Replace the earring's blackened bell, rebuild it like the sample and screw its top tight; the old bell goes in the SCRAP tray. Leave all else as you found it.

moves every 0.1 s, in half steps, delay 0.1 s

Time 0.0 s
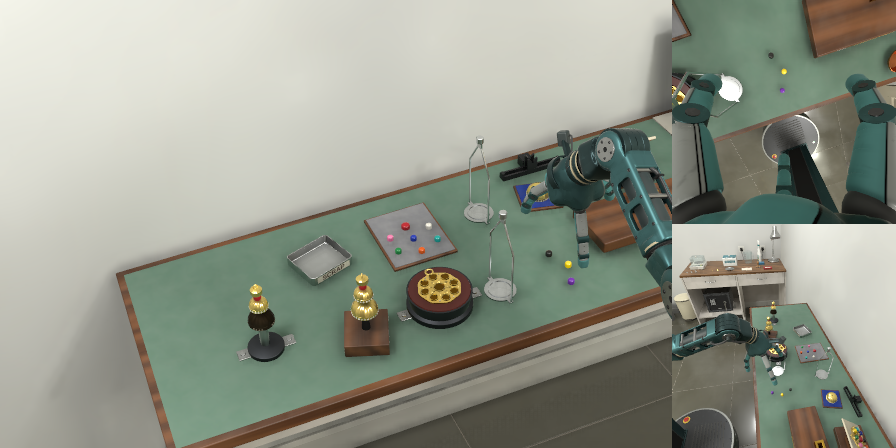C541 R580796586508596527589505455148t500416653i573542653m427542653e607758501

hold
E490503
E465511
E432522
E401532
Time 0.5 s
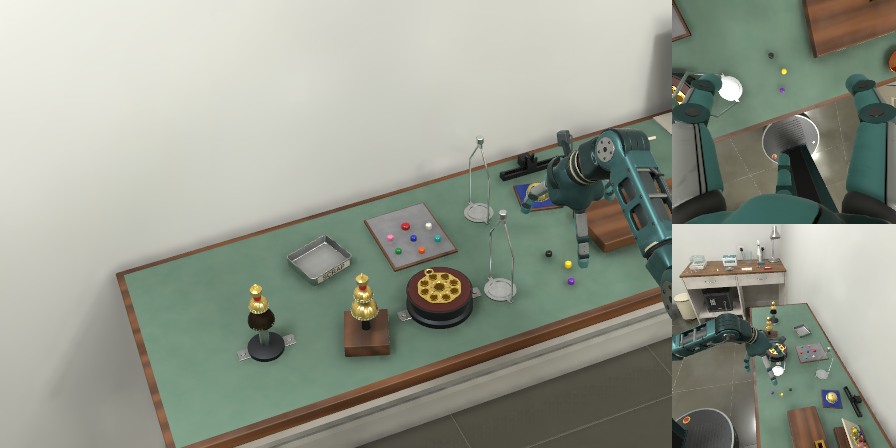C541 R580796586508596527589505455148t500416653i573542653m427542653e607758501

E382537
E381538
E398532
E432522
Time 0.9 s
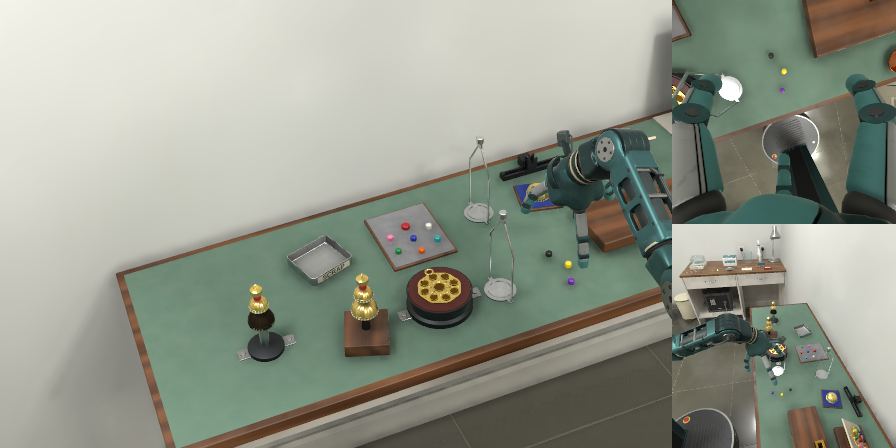C541 R580796586508596527589505455148t500416653i573542653m427542653e607758501

hold
hold
hold
hold
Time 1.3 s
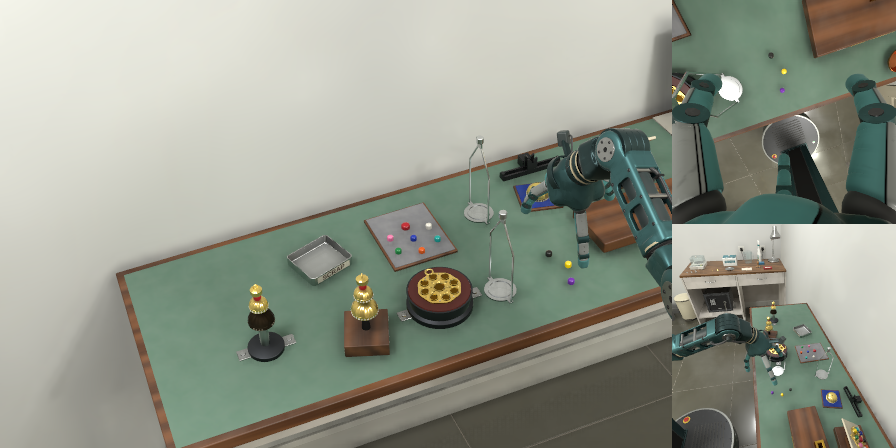C541 R580796586508596527589505455148t500416653i573542653m427542653e607758501

hold
hold
R495486496503494503500t500501500i499500500m501500500
R490472490507490503500t500507500i494497500m506497500
R481464482511484506500t500512500i490494500m510494500
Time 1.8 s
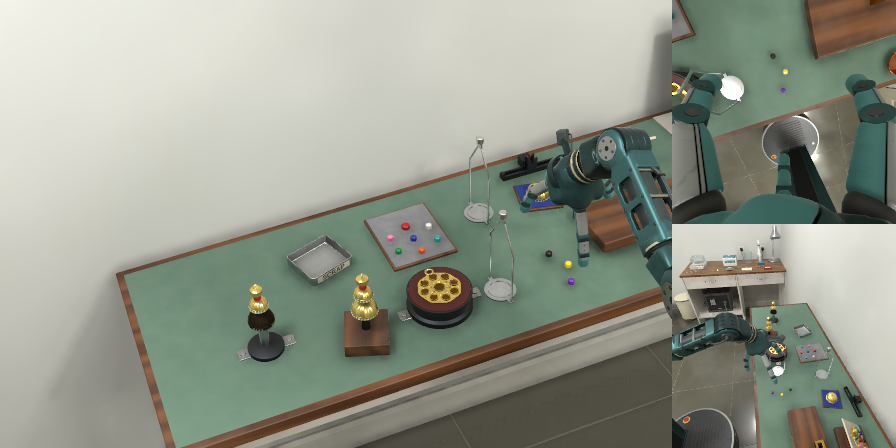C541 R579794586507596528590506458148t500417653i572542653m428542653e607758501

R470462473513480506500t500511500i490494500m510494500
R465464470517474508500t500509500i491495500m509495500
R464468468518472509500t500506500i491495500m509495500
R460470463518470509500t500505500i491495500m509495500
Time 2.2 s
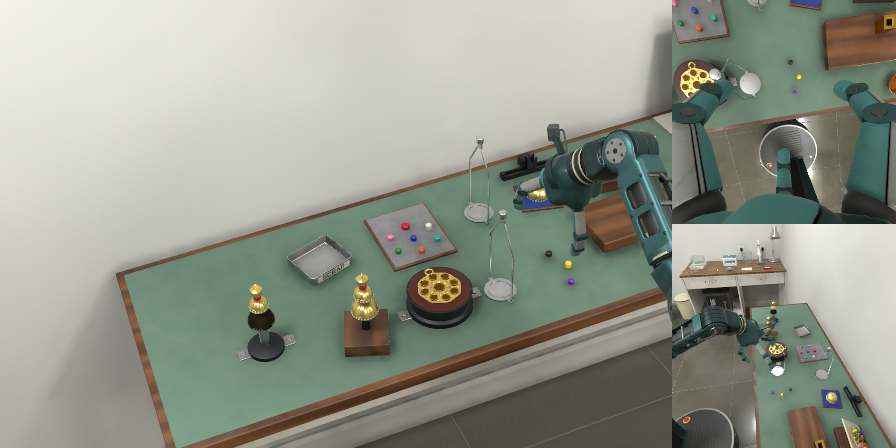C541 R574787581498593538595513472125t500429653i561535653m439535653e608760495

R455468461518470509500t500505500i491495500m509495500
R450468457520470511500t500506500i491495500m509495500
R448468456518470512500t500508500i491495500m509495500
R448468456517470511500t500508500i490494500m510494500
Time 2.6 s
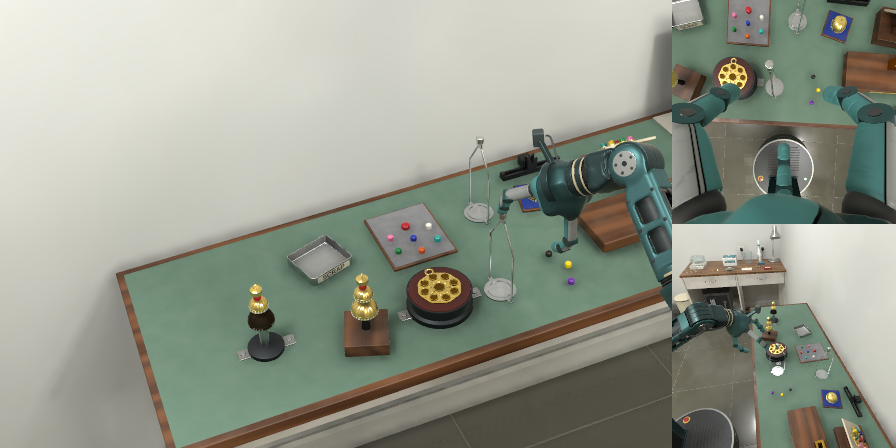C541 R562779572480585549597524499101t500437653i549529653m451529653e610761487

R448468456518470509500t500508500i490494500m510494500
R450470457520470511500t500508500i490494500m510494500
R453472460518472509500t500508500i490494500m510494500
R462476467514478508500t500508500i489494500m511494500
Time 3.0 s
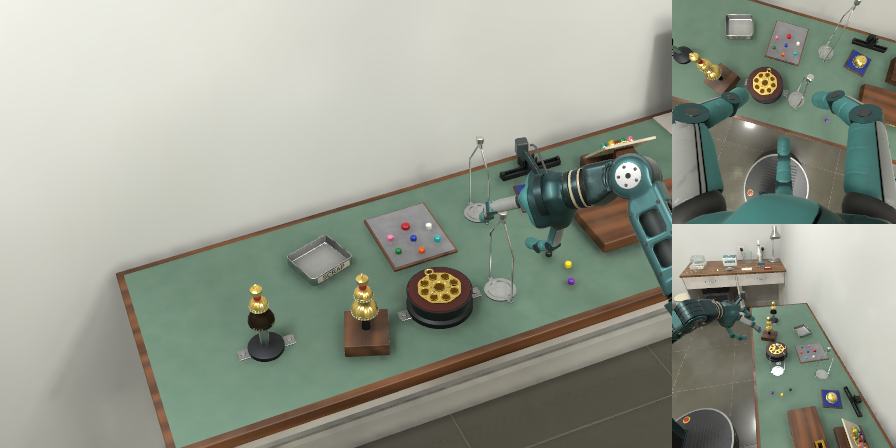C541 R551772563462575554593529524077t500447653i538522653m462522653e611762481

R474484479508484506500t500512500i495497500m505497500
R488492490t500512500i495497500m505497500
R497498497502498501500t500513500
R500500500t500507498i489494497m511494497
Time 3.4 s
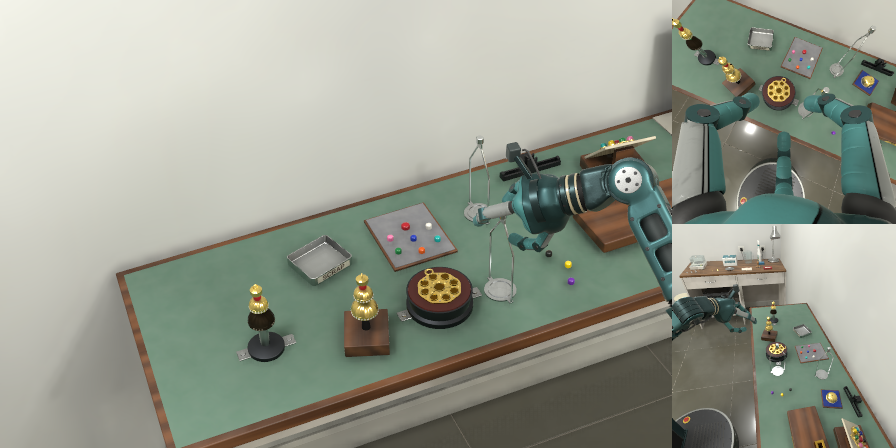C541 R546768558455571554589531534056t500460653i530517653m470517653e612762479

Rt500502500i499500500m501500500
Rt500502500m499501500
B505500504
B514500512
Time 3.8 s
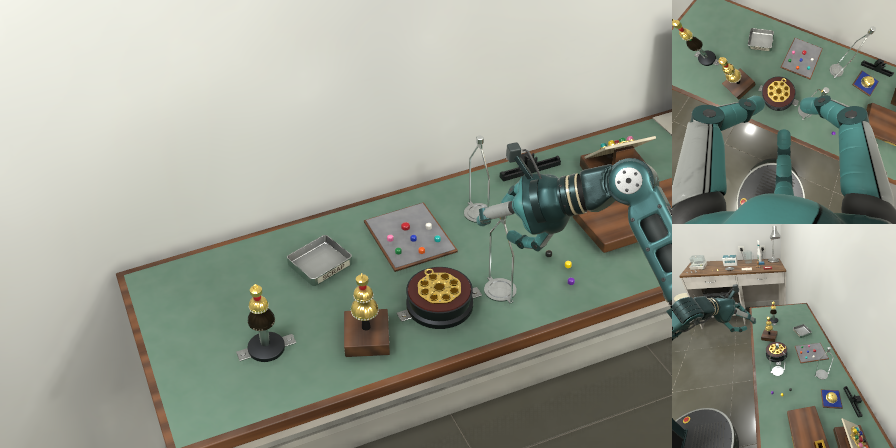C541 R546768559455570555589531534048t500466653i527516653m473516652e612762479

B524500522
B534501530
B543501537
R495504506 B550502543
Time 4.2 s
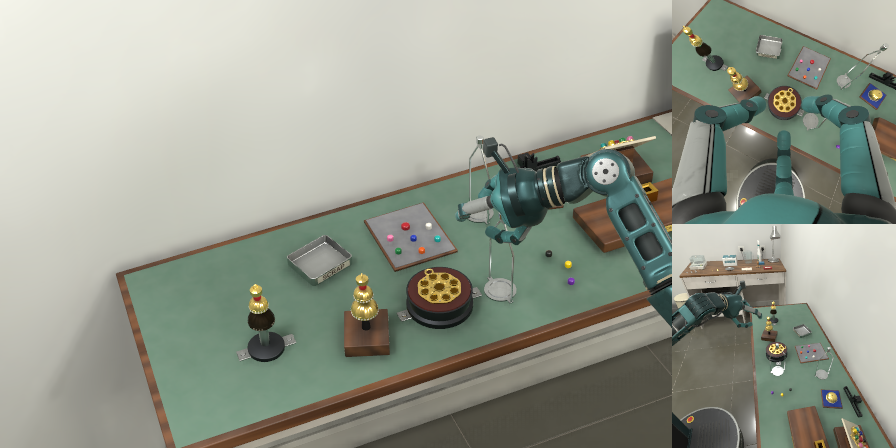C541 R534768563451570551586531541049t500467653i529516653m471516652e607762487

B556503549
B562503554
B566503555
B568504558
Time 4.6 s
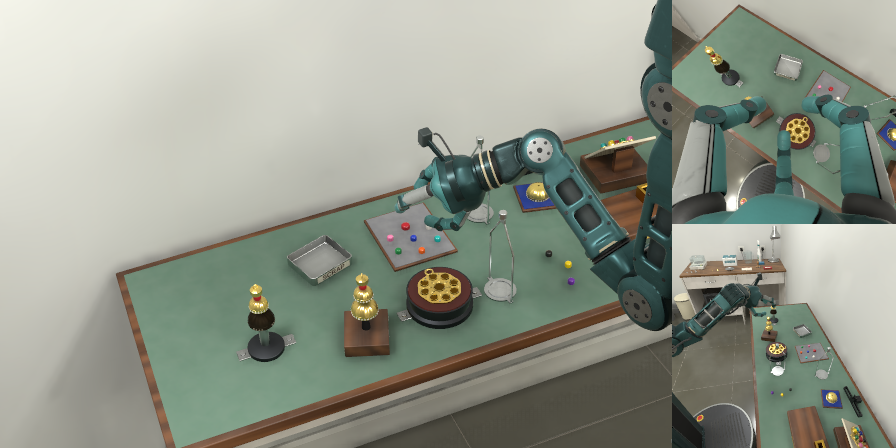C541 R509768572444570543579531553049t500467653i529516653m471516652e593762506

R496502501 B569504560
B568504557
B566504555
B562503552
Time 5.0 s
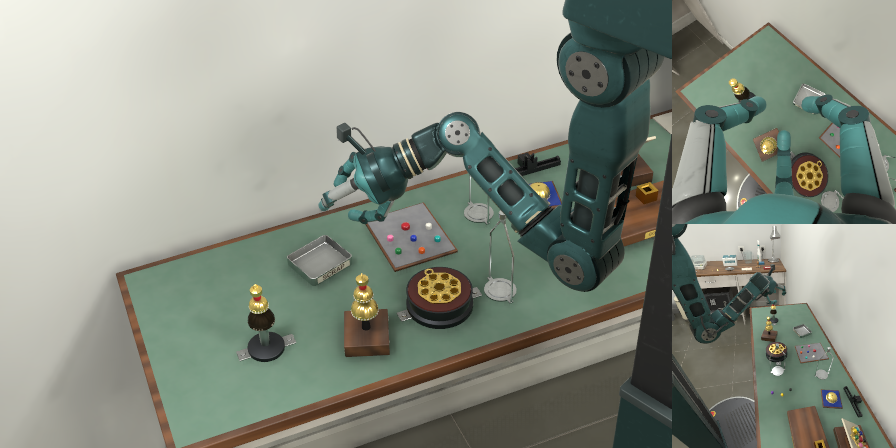C541 R480769577438571534570531565049t500467653i529516653m471516652e572762528

B557503547
B551502543
R502498499 B543502537
B534502529
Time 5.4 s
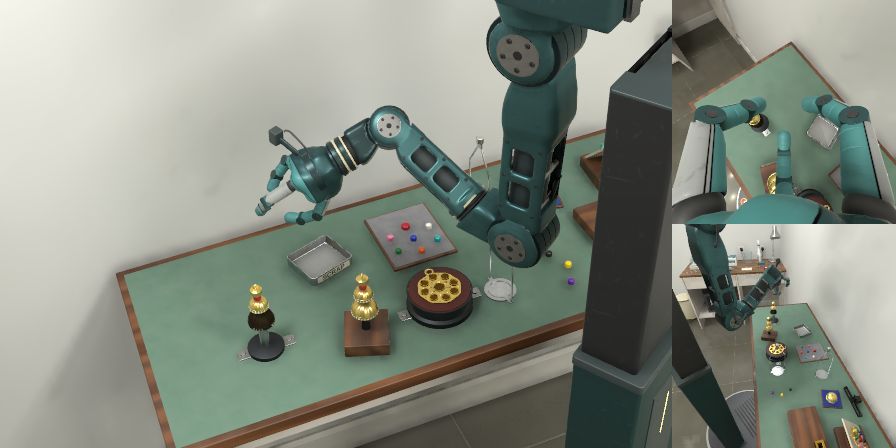C541 R451769577433571523559531575049t500467653i529516653m471516652e551762542

B525501521
B515501511
R508496498
hold
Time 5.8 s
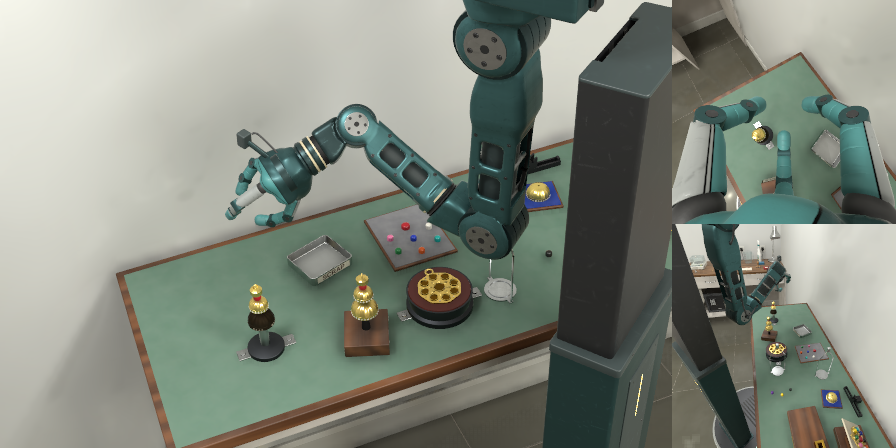C541 R440769576432571519554531578049t500467653i529516653m471516652e541762548

R506498498
hold
hold
hold
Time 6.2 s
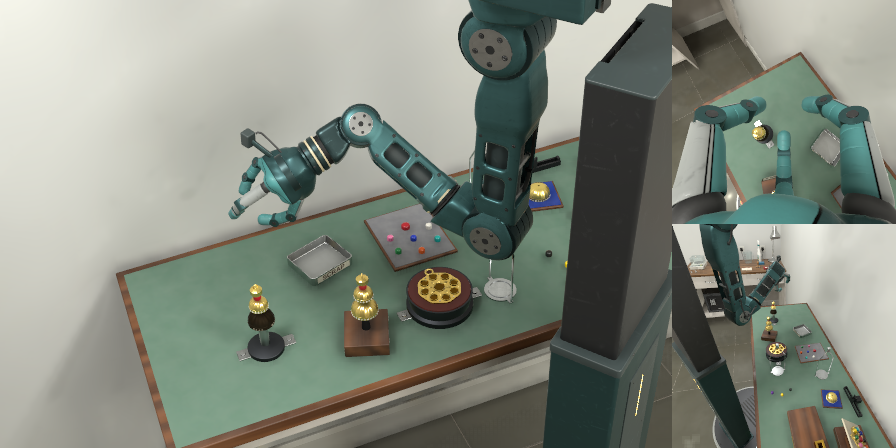C541 R442768576432570520554531578049t500467653i529516653m471516652e541762548

hold
hold
hold
R501504496496506495500
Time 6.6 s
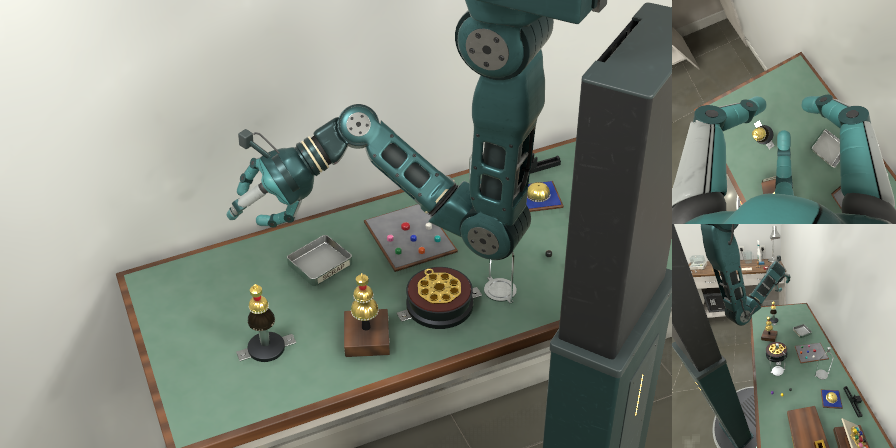C541 R441769576432571519554531578049t500467653i529516653m471516652e541762548

R497510490493512490500
R496516487489516485500
R495520485486520481500
R497522482483522480500
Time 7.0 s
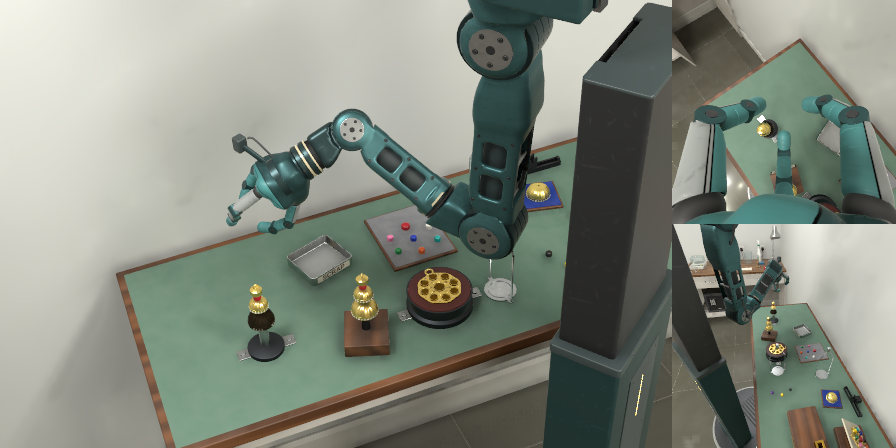C541 R441771574440578521564530571049t500467653i529516653m471516652e540762548

R497522482483524478500
R497520482483524478500
R497520482483524480500
R497522482485522479500
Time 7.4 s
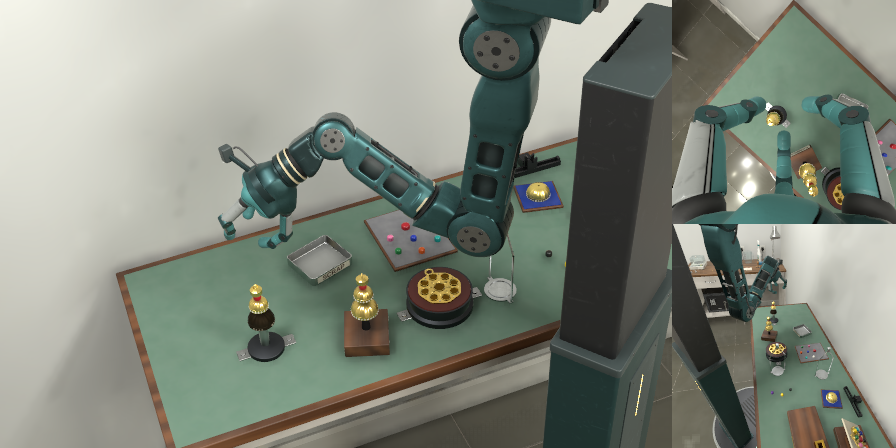C541 R441776570457588519580527554049t500467653i529516653m471517652e535761550

R497522482485522477500
R497522482483522478500
R497524484483524478500
R497522484483524480500
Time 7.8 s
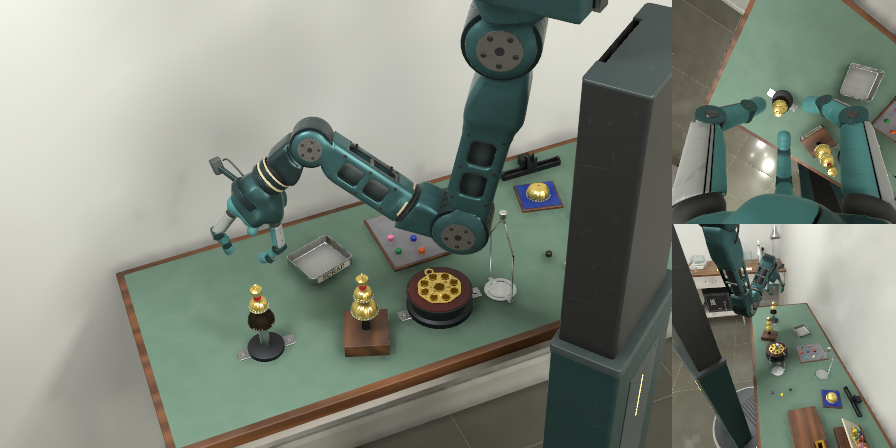C541 R441781567473595515590519539049t500467653i529516653m471517652e529761551

R495522483485522479500
R497522482485522479500
R497522484485522479500
R497518489487518483500
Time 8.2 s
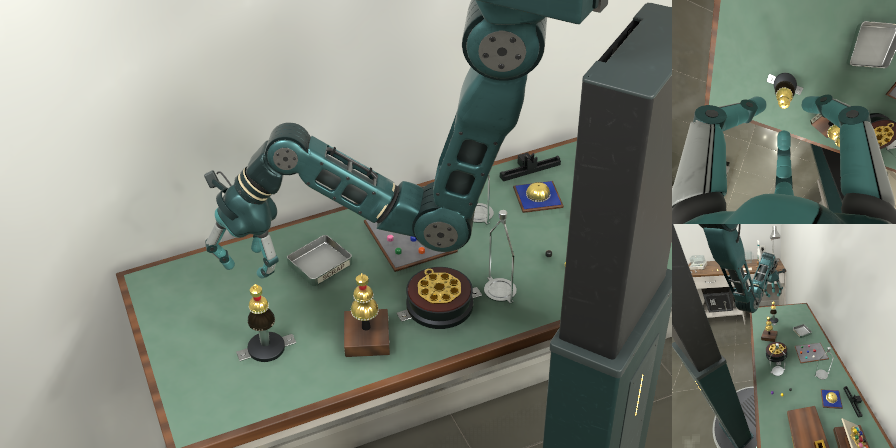C541 R440787562492600506598506519049t500467653i529516653m471517652e521759551

R498512492490512488500
hold
R501502498
R499500498500500500500
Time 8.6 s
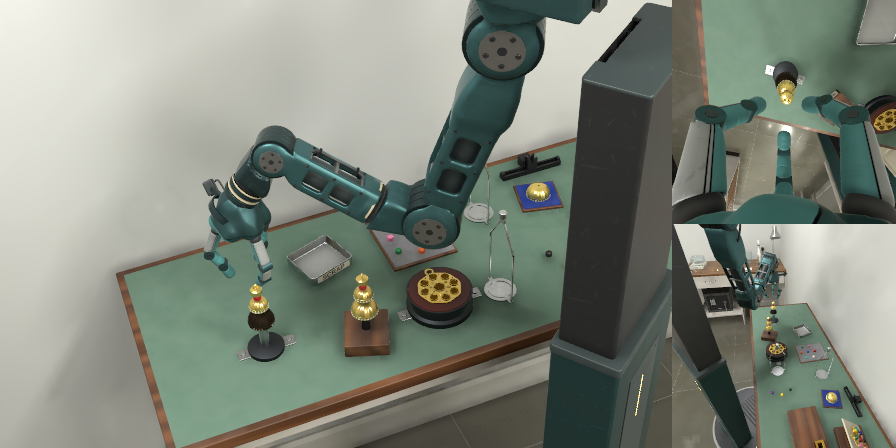C541 R440789561500600500599500512049t500467653i529516653m471517652e517758552

hold
hold
hold
R501514504500502500500t500505500i495497500m504497500
R504526505500506500500
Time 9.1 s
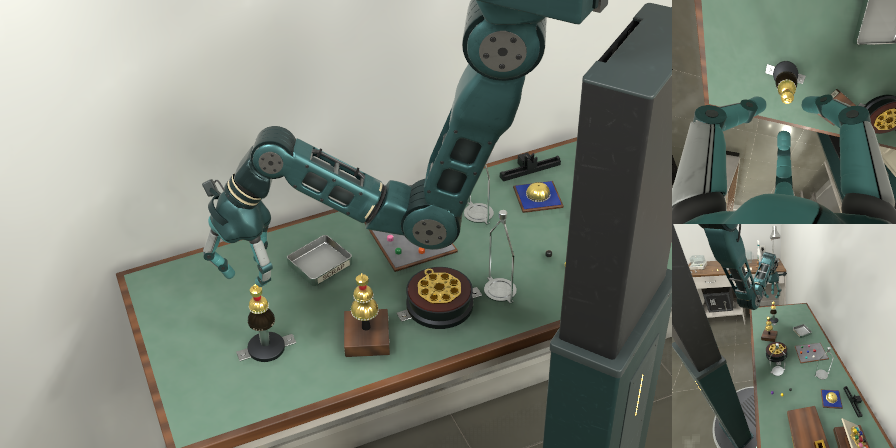C541 R440789560500600500599500511049t500467653i529516653m471517652e517758552

R506534505500506500500t500505500i495497500m504497500
R503536503500506500500t500501499i498499499m502499499
R501534502500506500500t500507498i491495497m508495497
R500530500501506502500t500502500i499499500m502499500
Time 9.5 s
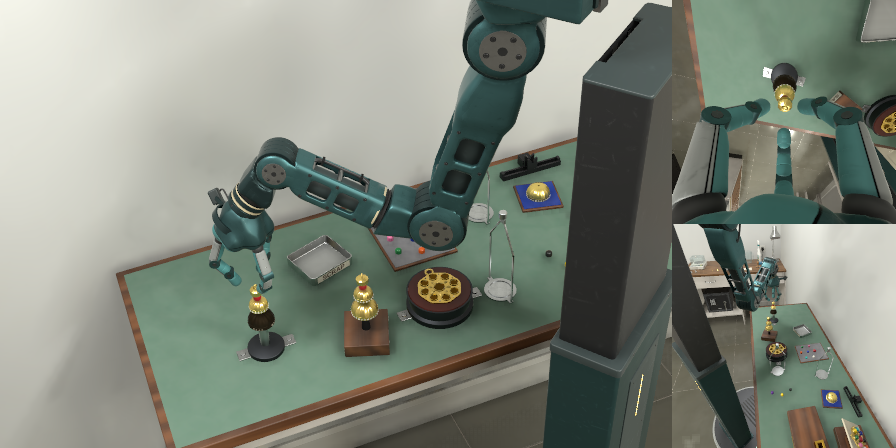C541 R441795561500600500600500508039t500472653i524514653m475514652e520759551

R500526500501504502500t500504499i495497498m505497499
R502522499500504500500t500509497i489494495m511494496
R502514499t500499501i502501501m498501501
hold
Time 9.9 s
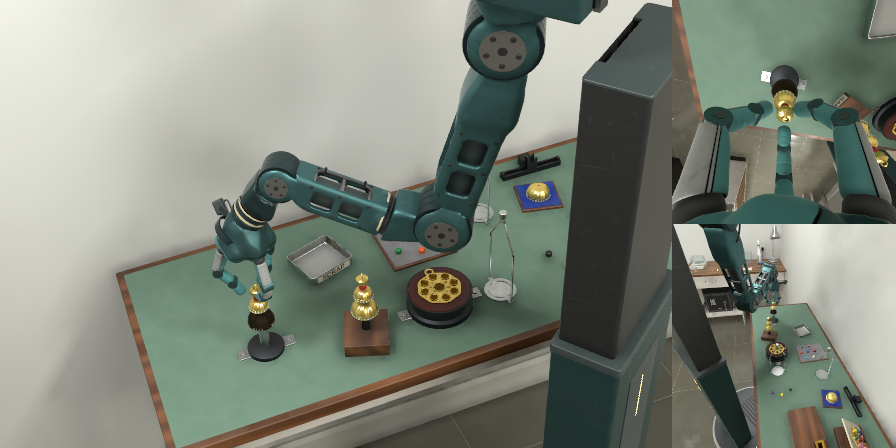C541 R441801561500600500600500504029t500476651i519511651m480512651e522759551

Ri508505503
R498500501i504502501
Rt500499500
hold
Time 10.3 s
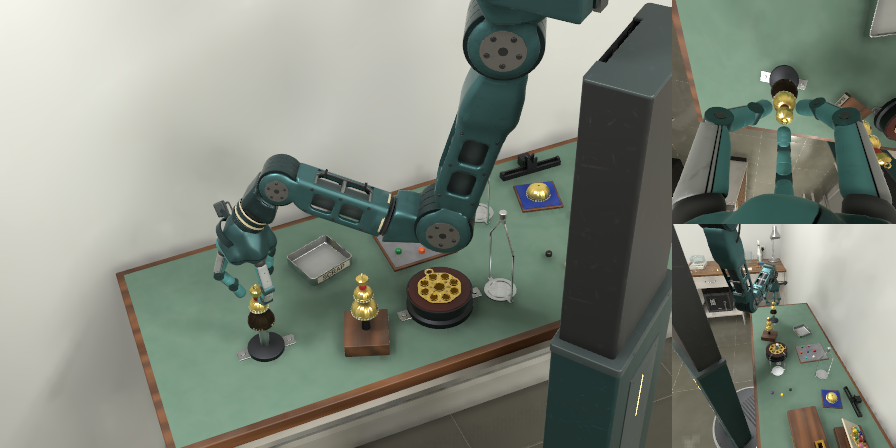C541 R441802561500600500600500503034t500475653i522513652m478513652e522759551

hold
Rt500505500i496498500m504498500
hold
R499500502t500505500i496498500m504498500
R499500502500498500500t500505500i496497500m504497500
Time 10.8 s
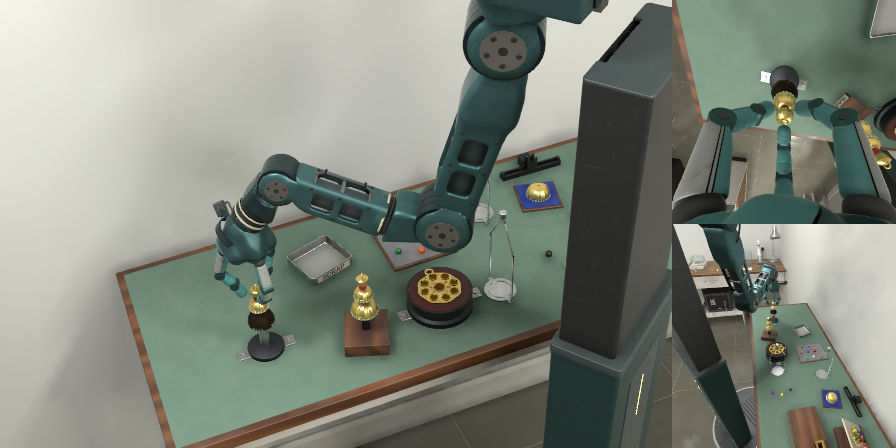C541 R441802561500600500600500503029t500478653i520512653m480512652e522759551

Rt500505500i496497500m504498500
R500500500500494500500t500505500i496497500m504498500
R499500498500480500500t500505500i495497500m504497500
R502500499500460500500t500505500i498499500m501500500
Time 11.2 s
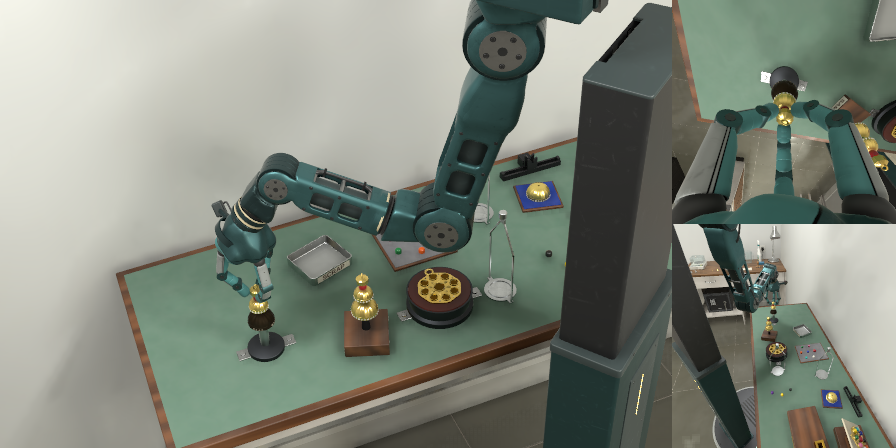C541 R441802562500600500600500508019t500484653i516509653m484509653e522759551

R502500499500430500500t500505497i493496496m507496496
R502502499499404498500t500510494i486492491m514492492
R500502500499392498500t500515491i481489488m519489488
R500500500498390501500
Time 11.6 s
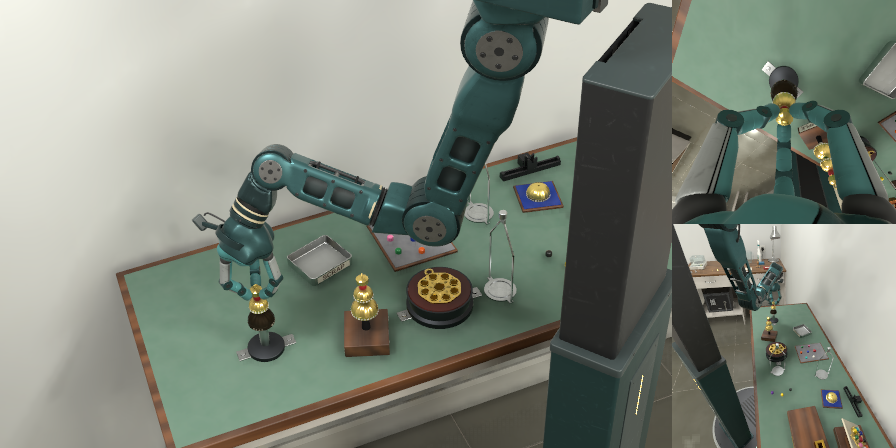C541 R441802561501600501580499560015t500485652i514508652m485508652e518758554

R502500501498390501500
R501500502500398500500
R501500502500434500500m517490490
hold
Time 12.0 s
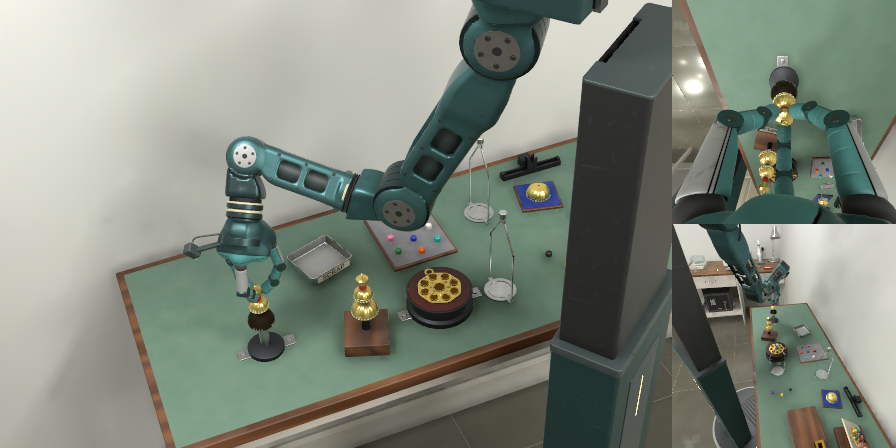C541 R441802561500600500517500599015t500486652i514508652m486508652e507753558

hold
hold
Rt500507497i491495496m509495496
R500500500t500501500i499500500m501500500
Rt500499500i501500500m499500500
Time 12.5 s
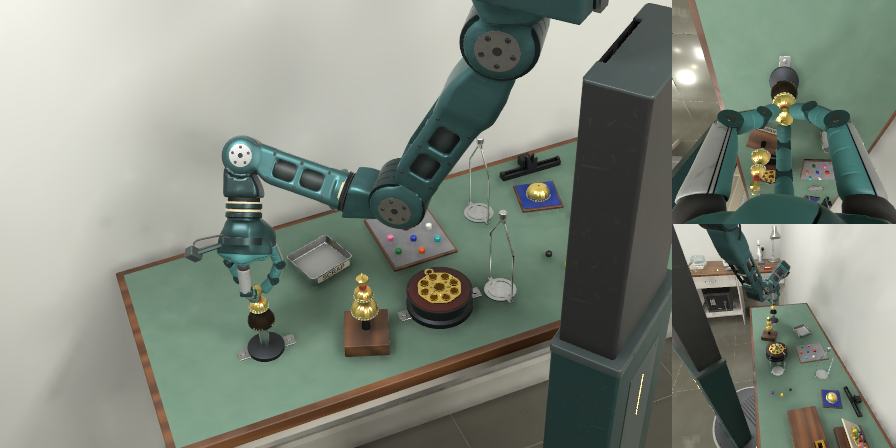C541 R441802561500600500512500599015t500486652i514508652m486508652e506753559

Rt500498500i501501500m499501500
R500500500t500498499i501501499m499501499
Rt500498499i502501499m498501499
Rt500493500i506503500m494503500
hold
Ri504502501m497502501
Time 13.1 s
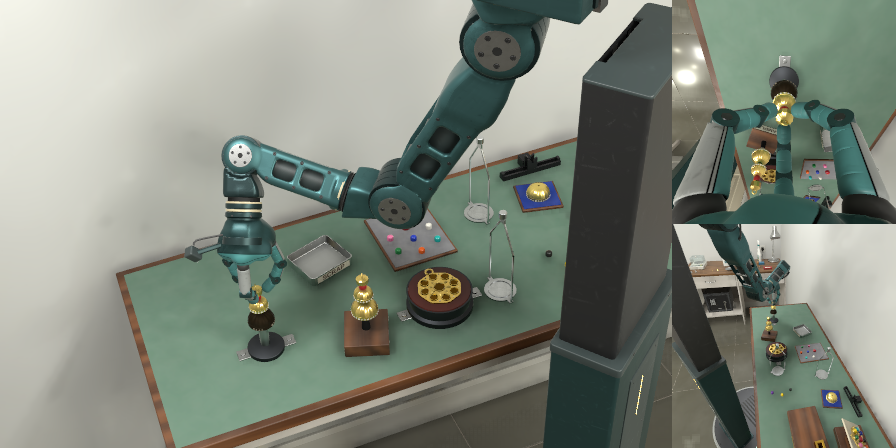C541 R441802561500600500513500599023t500481652i517510652m482510652e506753559

hold
hold
R500500500500504500500
R499500496500508500500
R499500490500510500500
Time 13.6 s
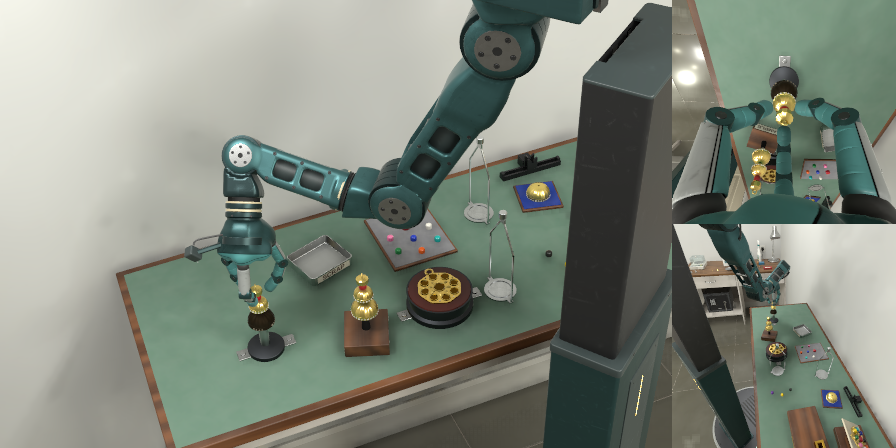C541 R441802561500600500514500599032t500476652i521512652m479512653e506753559

R497500482500508500500
R494500475500508500500
R485500471500508500500
R468500478500508500500
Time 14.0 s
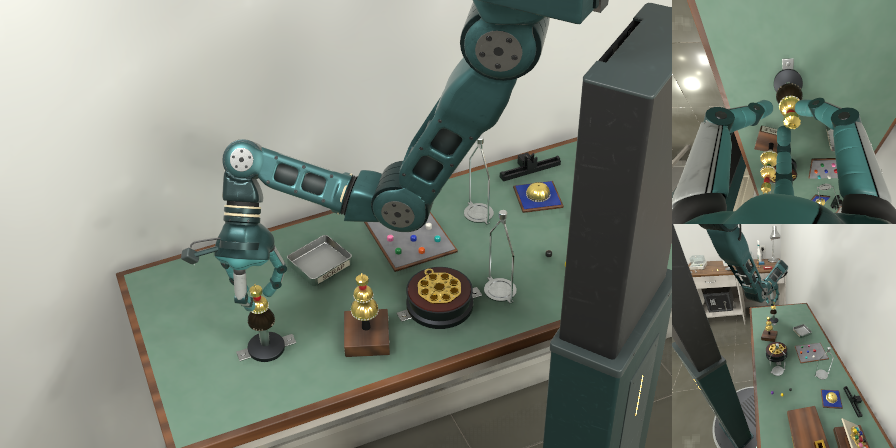C541 R440802558500600500520500598032t500476652i521512652m479512653e507753557

R469500495500508500500
R488500510500508500500
R507500517500508500500
R516498518501510502500
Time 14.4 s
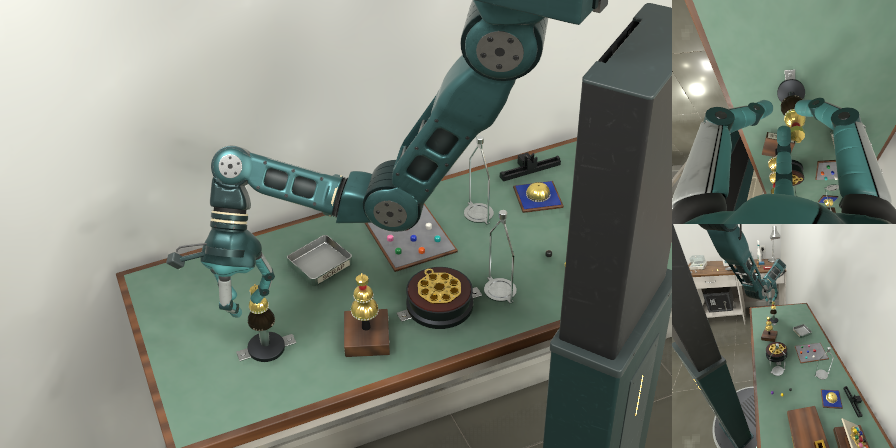C541 R435802556500600500526500597031t500476652i521512652m479512652e504752557

R515498523501508502500
R511500524500508500500m498501500
R504500526500508500500
R497502524500508500500
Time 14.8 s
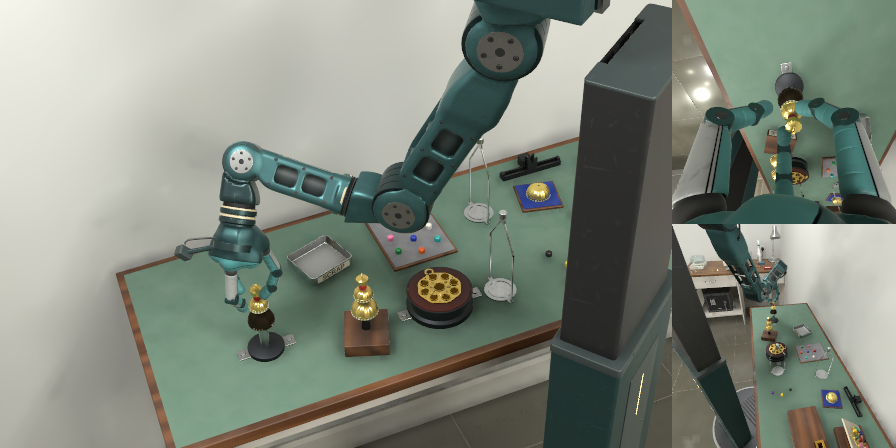C541 R438802558500600500533500595033t500476652i521512652m477513653e507753557

R491502519500508500500
R488500516500508500500m503498499
R487498512501508502500m504498499
R484500509501508502500m505497499
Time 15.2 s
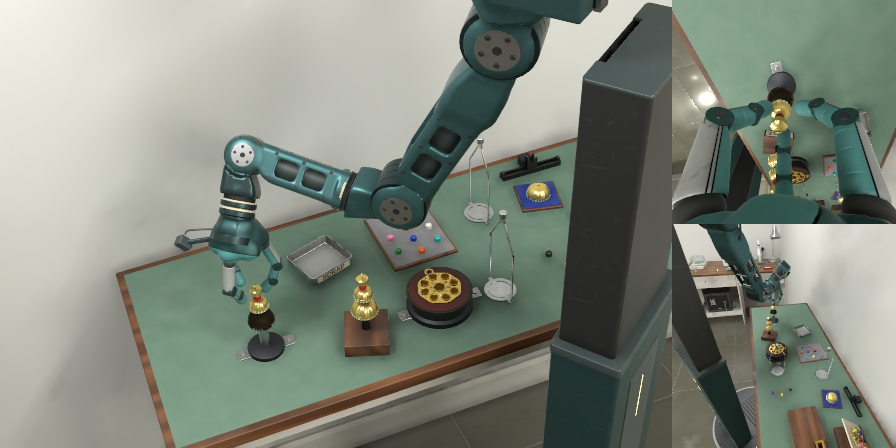C541 R437802563500600500539500592035t500476652i521512652m475514653e506753559

R481500508500508500500m506497499
R478500511500508500500m507496498
R499500519500508500500m507496498
R535500531500508500500m503498499
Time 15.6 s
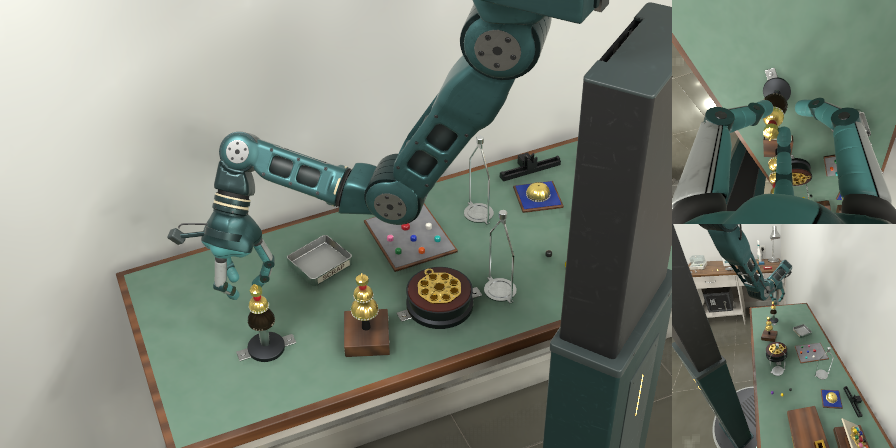C541 R434802566500600500544500590032t500476652i521512652m479512653e504751560

R549500525500508500500m499501500
R536498502500508500500m497502501
R514498485500508500500
R500502479500508500500
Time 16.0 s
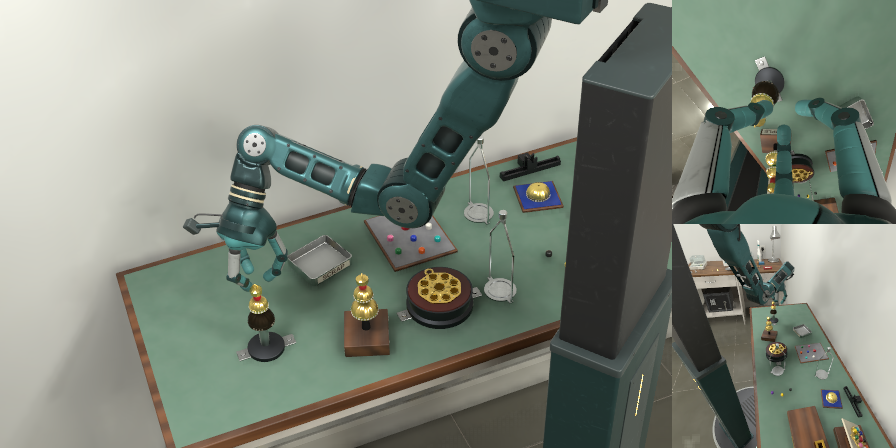C541 R441802570499600500549500587031t500476652i521512652m481511652e510754560

R501502475499508498500
R509500474499508498500
R515500479499508498500t500499501
R520500483499508498500
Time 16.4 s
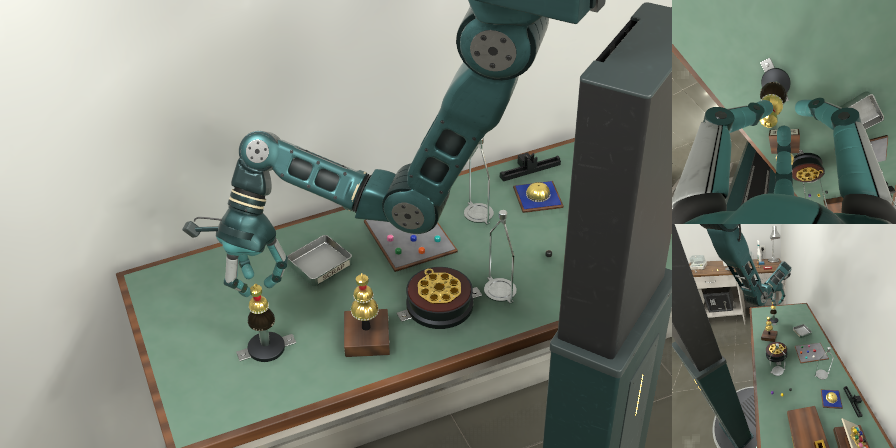C541 R440802566499600500555500583032t500475653i521512652m479512652e512755558

R520500492500508500500t500501500
R520502498500508500500t500502499
R518502503500508500500t500504498
R517502507502508499500
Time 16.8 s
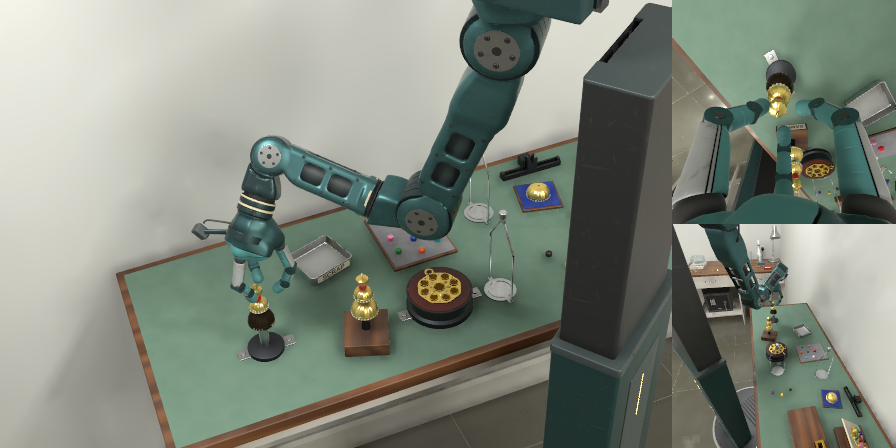C541 R445802563500600500560500580034t500472654i521512652m479512652e517757556

R519500509502508499500t500506498
R521500508500508500500t500507498
R516500497500508500500
R499500477500508500500
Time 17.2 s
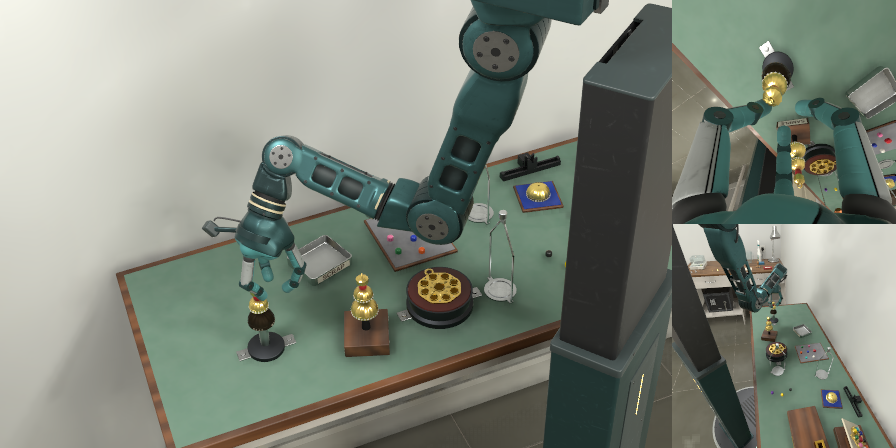C541 R449802564500600500564500576032t500476652i521512652m479512652e521759555

R493500471500510500500t500499500
R496500480500510500500t500498501
R500500494500506500500
Rt500498501
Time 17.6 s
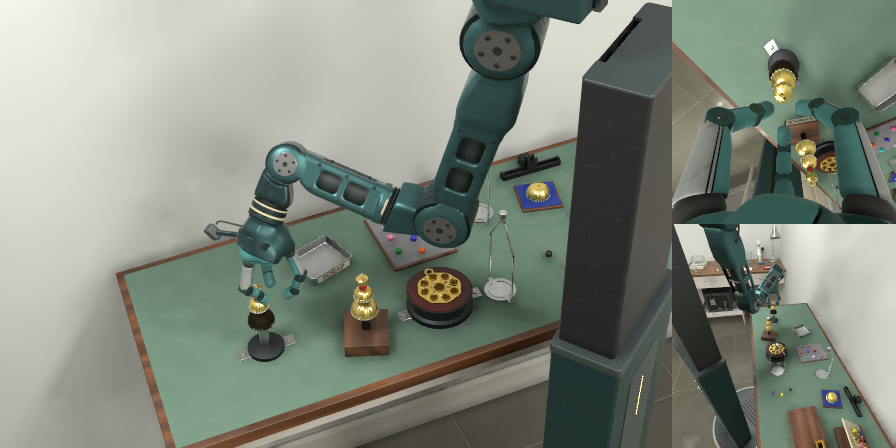C541 R449802560500600500569500572031t500478652i521512652m479512653e523759553

R501500502t500499500
hold
hold
R495500485
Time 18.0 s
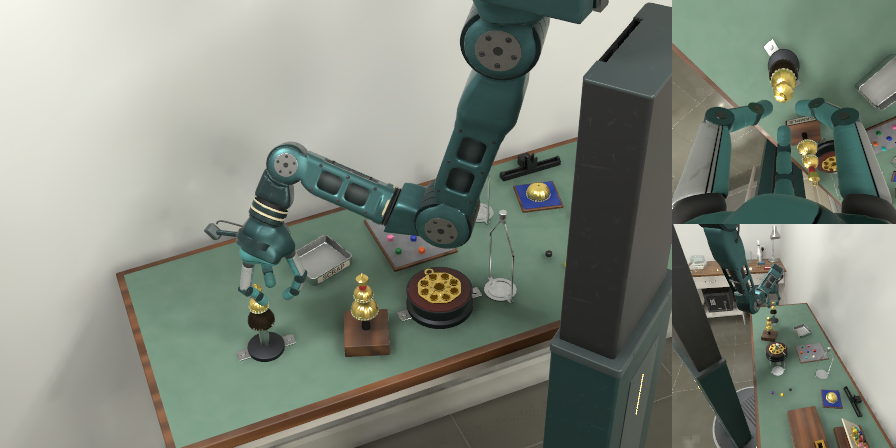C541 R449802560500600500570500571032t500476652i521512652m479512652e523759553

R492500473
R487498483500504500500
R482498501500508500500
R482500510500510500500
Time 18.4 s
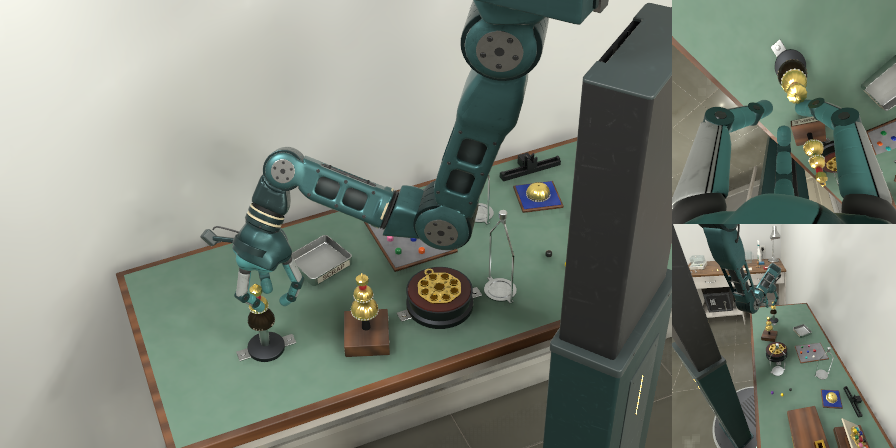C541 R447802556500600500571500570032t500476652i521512652m479512653e522759552

R483500513500510500500
R478500511501510502500
R475500506501510502500
R477500501500510500500
